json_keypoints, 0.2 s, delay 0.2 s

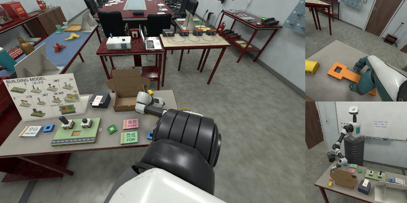R 248 -621 30, 19 -28 -94, -84 -55 -1, 41, tips 15 19 124, 24 75 125, 6 75 125, -10 40 66, -21 39 60. Base. Head -65 48. Camera 25 -74 729, 29 -60 -75, -90 -43 0
{"arm": {"points": [224.6, -587.7, 142.9, 273.0, -604.5, 30.2, 222.0, -638.0, 29.8], "thumb": [15.1, 18.8, 124.2], "index": [23.6, 74.6, 125.2], "middle": [6.2, 74.9, 125.0], "ring": [-9.8, 40.1, 66.0], "little": [-21.1, 39.3, 59.6]}, "base": [0.0, 0.0, 0.000], "head": [-1.126, 0.837]}

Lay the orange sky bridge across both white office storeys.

{"arm": {"points": [226.4, -589.4, 128.4, 275.0, -606.3, 15.7, 223.8, -639.9, 15.4], "thumb": [15.2, 18.4, 124.2], "ring": [-9.8, 40.1, 66.6], "little": [-20.5, 39.4, 59.6]}, "base": [0.0, -0.1, 0.000]}
